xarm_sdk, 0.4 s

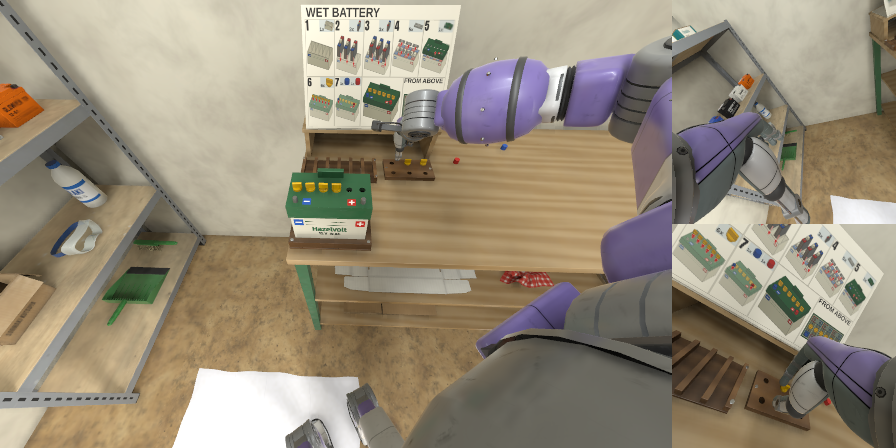R 533 -447 964, 10 -10 -99, 76 -63 14, 7, tips 14 31 124, 16 63 125, 6 43 74, -10 40 66. L 331 398 1095, 0 0 -100, -100 0 0, 96, tips 15 12 123, 21 -106 124, 4 -106 125, -13 -107 122. Base. Head -27 53. Camera 122 -34 1369, 53 -28 -80, -46 -89 0
right.set_servo_cartesian([533.3, -446.5, 963.6, 171.9, 0.6, 50.4])
right.set_gripper_position(65)
right.move_thumb(14.4, 30.8, 124.1)
right.move_index(15.6, 63.0, 125.2)
right.move_middle(6.1, 43.4, 74.0)
right.move_ring(-10.3, 40.4, 66.1)
left.set_servo_cartesian([330.7, 398.2, 1095.3, -179.9, -0.1, -90.0])
left.set_gripper_position(850)
left.move_thumb(15.1, 12.0, 123.1)
left.move_index(21.1, -105.7, 124.2)
left.move_middle(4.0, -106.2, 125.3)
left.move_ring(-12.5, -106.9, 121.5)
base.move(0.0, 0.0, 0.0)
head.move(-27.5, 53.4)

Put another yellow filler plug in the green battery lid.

right.set_servo_cartesian([560.4, -522.7, 921.5, 168.7, 0.3, 59.1])
right.set_gripper_position(66)
right.move_thumb(13.7, 30.8, 124.1)
right.move_index(15.5, 62.7, 125.2)
right.move_middle(6.0, 43.5, 73.6)
right.move_ring(-10.3, 40.4, 66.2)
left.set_servo_cartesian([330.8, 398.2, 1095.2, -179.9, -0.1, -90.0])
head.move(-27.4, 53.3)
